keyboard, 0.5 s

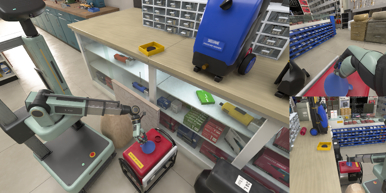R -37 946 575, 58 76 -31, -44 -4 -90, 4, tips 14 35 124, 20 50 125, 3 57 125, -13 49 122. Camera 1437, -3 67 74, 100 4 0

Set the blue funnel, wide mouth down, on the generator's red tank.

> f7 j9 x4
